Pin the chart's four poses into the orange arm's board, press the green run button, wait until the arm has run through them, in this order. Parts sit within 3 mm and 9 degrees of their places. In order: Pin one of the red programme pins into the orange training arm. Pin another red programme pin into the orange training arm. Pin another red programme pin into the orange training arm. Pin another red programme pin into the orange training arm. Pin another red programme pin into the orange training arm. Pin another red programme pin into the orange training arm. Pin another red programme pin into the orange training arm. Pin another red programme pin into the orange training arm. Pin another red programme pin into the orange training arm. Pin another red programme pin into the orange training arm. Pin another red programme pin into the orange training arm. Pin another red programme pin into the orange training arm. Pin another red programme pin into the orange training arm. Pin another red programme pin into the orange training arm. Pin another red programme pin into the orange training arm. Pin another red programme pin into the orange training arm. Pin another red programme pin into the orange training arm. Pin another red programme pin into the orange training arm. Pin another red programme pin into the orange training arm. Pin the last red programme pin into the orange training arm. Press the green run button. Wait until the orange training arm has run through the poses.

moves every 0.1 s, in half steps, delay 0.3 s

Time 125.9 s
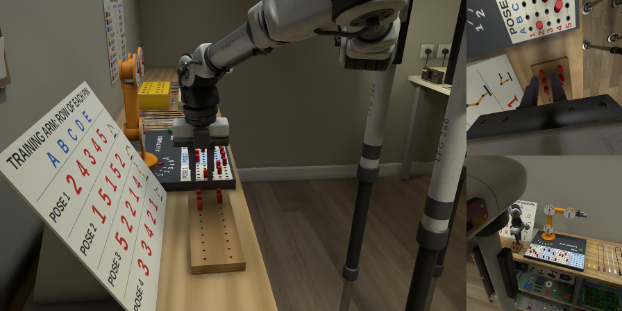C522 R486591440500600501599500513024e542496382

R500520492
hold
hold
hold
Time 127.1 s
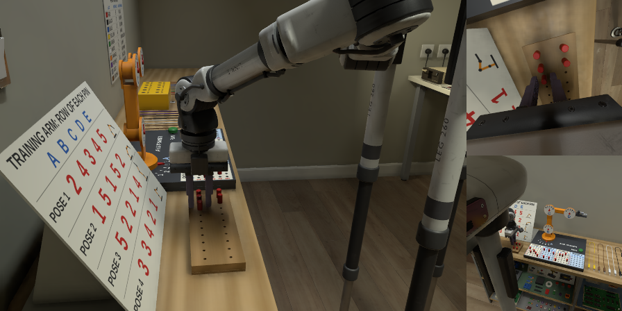C522 R486600431500600500599500513024e548500378

hold
hold
hold
hold
hold
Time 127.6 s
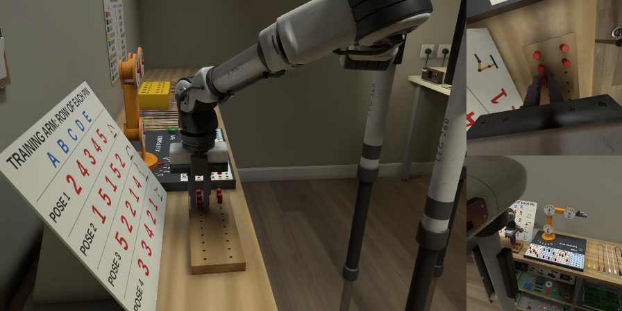C522 R486600431500600500599500513010e548501378

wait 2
R500476500
R500450502
R499436516
R498440538e498492502
R496462570e466522504
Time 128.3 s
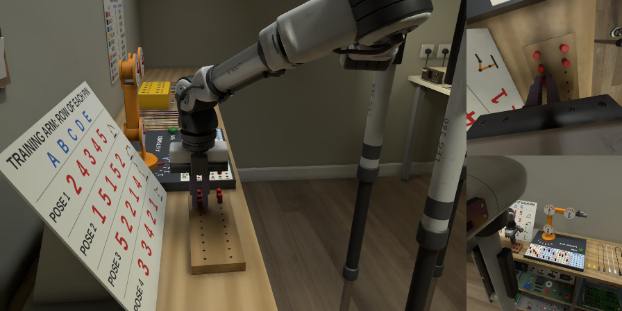C522 R486598431500600500599500513010e549499379

R496486598e431524516
R497500612
R497500614
R499500614
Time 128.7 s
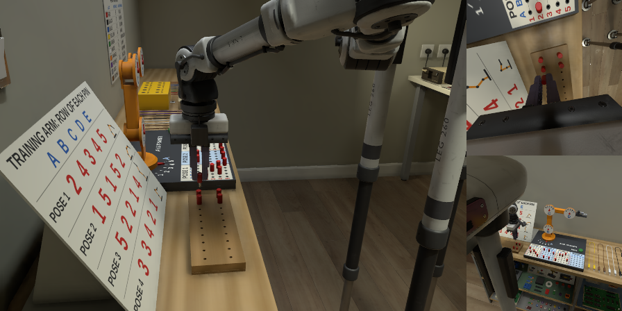C522 R485586439500600500599500513010e547497380

R497500612
R497500612
R497500612
R497500612
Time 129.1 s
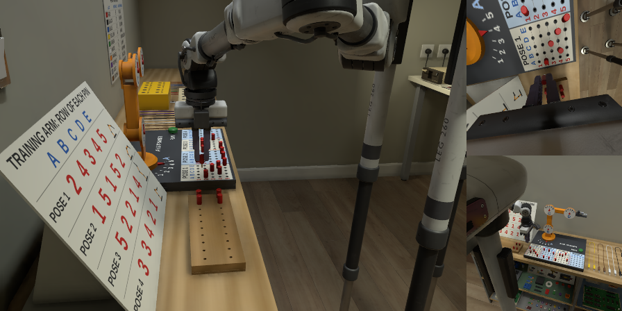C522 R485586463500600500599500513010e527499388

R497500612
R497500612
R496502610
R496502610
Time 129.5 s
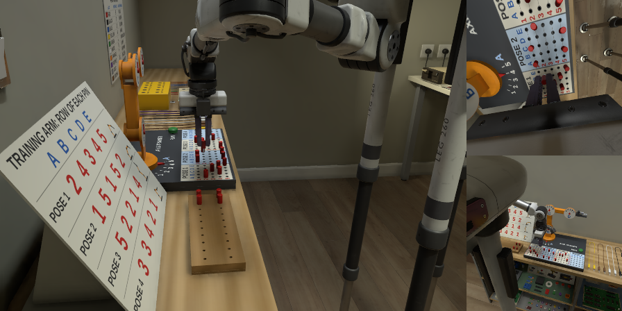C522 R484586487500600500599500513010e507501403

R496500610
R497500612
R496502608
R497508586
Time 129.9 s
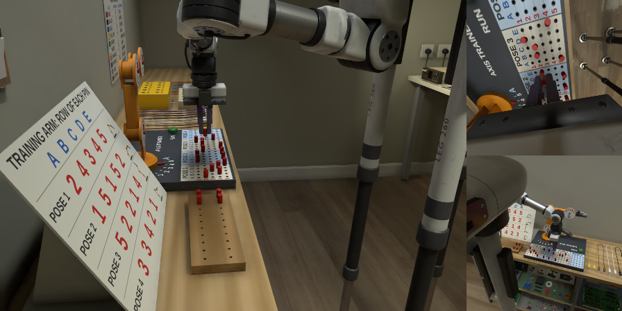C522 R483586511500600500599500513010e492503424

R498516560
R498528532
R501536512
R500526502
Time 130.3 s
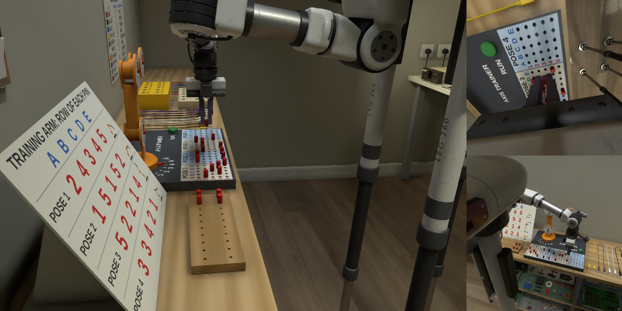C522 R482587533500600500599500513010e484506445

hold
hold
hold
R500504500
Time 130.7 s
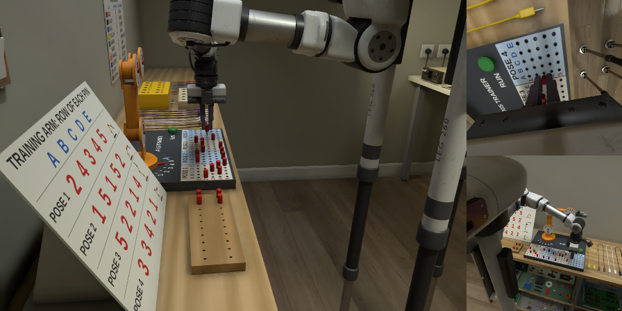C522 R482593537500600500599500513010e483510449

R500508502
R502512502
R502514500
R500518498
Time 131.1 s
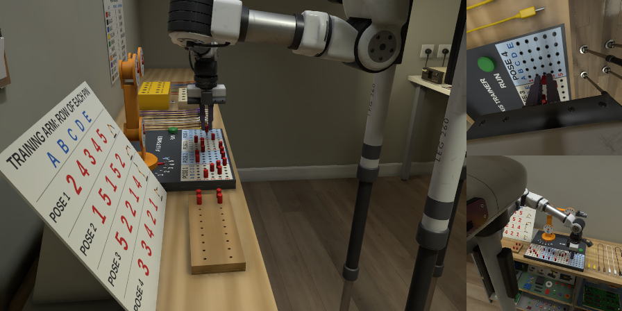C522 R482593537500600500599500513010e482510449

R500520500
R500514500
hold
hold
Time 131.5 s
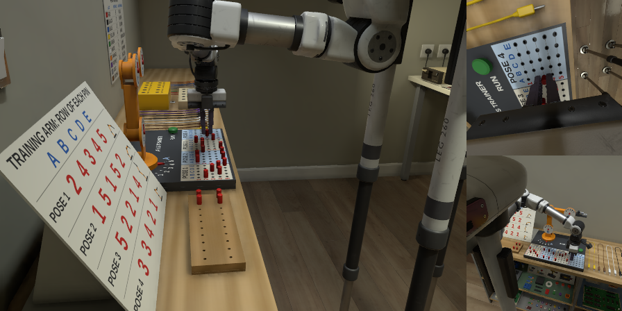C522 R482597537500600500599500513010e482511450

R500504500498500500514
hold
hold
hold
hold
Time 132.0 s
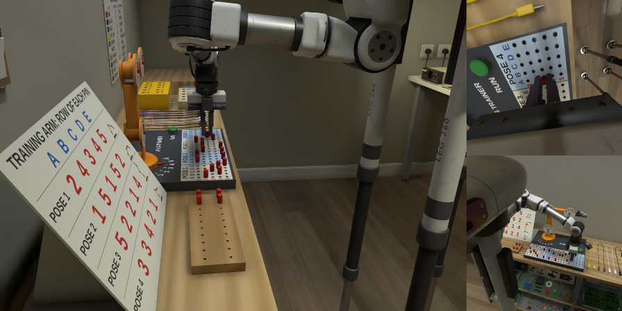C522 R482598537500600500599500513010e482512450

hold
R500488500
R500468500
R501460486
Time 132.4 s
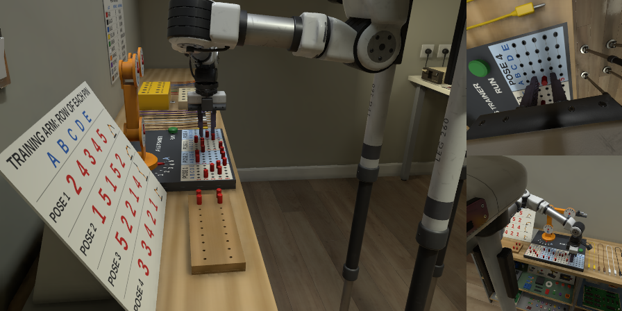C522 R482598537500600500599500513024e482512451

R504468464
R508484435
R513494409
R516498391
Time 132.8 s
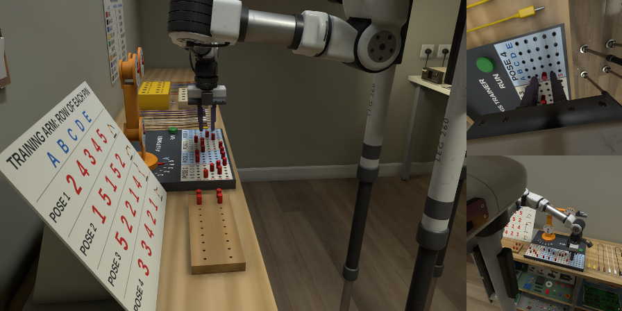C522 R482593536500600500599500513024e483509449

R515498385
R515500385500500498500
R515500387
R515500387500500500500
